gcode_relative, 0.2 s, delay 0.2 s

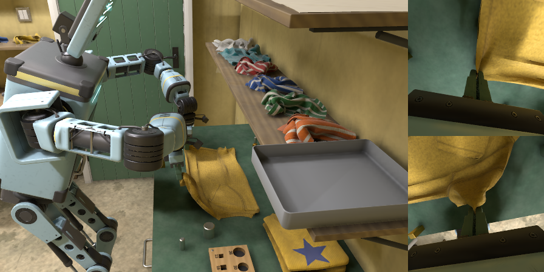R 427 -128 907, 8 1 -100, 0 -100 -1, 2. L 474 202 839, -3 1 -100, -7 -100 -1, 2. Base. Camera 411 -1126 1600, 9 88 -47, 99 -11 0

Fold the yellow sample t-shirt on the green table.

T1 G91 G1 X-3.3 Y0.0 Z-3.5 A0.0 B0.5 C0.0 S0.1
T2 G91 G1 X-1.8 Y0.0 Z-0.9 A0.0 B-0.3 C0.1 S2.1
